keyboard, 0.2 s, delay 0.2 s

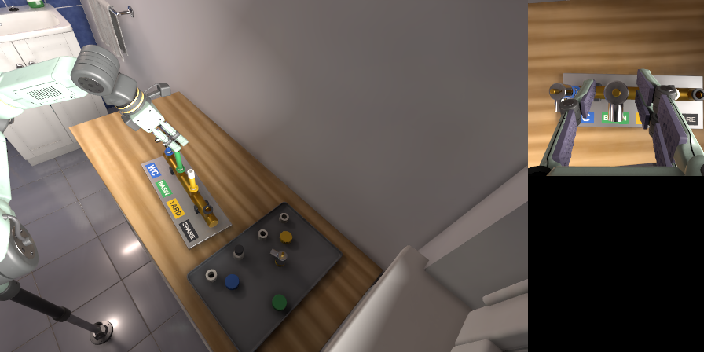R -202 486 544, 38 88 29, 60 0 -80, 48. Base. Camera 688, 8 75 65, 99 -10 0

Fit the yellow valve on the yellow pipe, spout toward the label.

> a13 r8 s10 x1
